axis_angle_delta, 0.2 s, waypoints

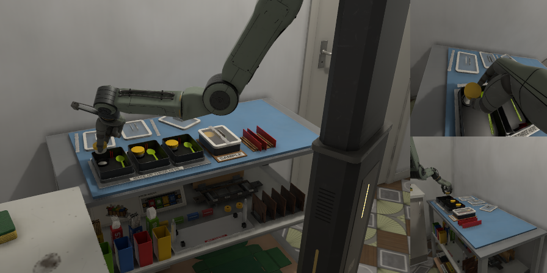R 659 199 925, 23 13 -96, 51 -86 0, 23, tips 20 28 148, 20 86 150, 8 54 76, -13 51 67. Base. Camera -414 986 1599, 55 -70 -45, -78 -62 1

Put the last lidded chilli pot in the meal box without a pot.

position: 0.0 -0.1 -1.2; rotation: 0.24 0.05 0.97 0.8; gripper: 0.7; thumb: 0.1 0.9 -0.2; index: 0.1 -1.0 -0.2; middle: 0.0 -0.1 0.0; ring: 0.0 0.0 0.0
base: 0.0 0.0 -0.1
